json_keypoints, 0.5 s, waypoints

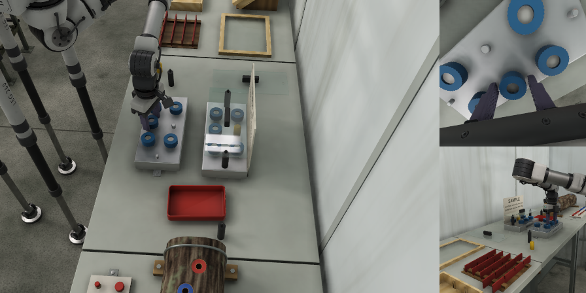R 546 -44 66, 0 0 -100, -11 -99 0, 50. Base. Camera 988 -749 968, -18 60 -78, 94 34 4
{"arm": {"points": [546.4, -44.3, 186.4, 549.9, -9.2, 66.5, 542.5, -78.6, 66.3]}, "base": [0.0, 0.0, 0.000]}

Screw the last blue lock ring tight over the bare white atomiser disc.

{"arm": {"points": [546.3, -44.0, 186.4, 541.4, -16.7, 66.5, 550.6, -70.7, 66.3]}, "base": [0.1, -0.1, 0.000]}
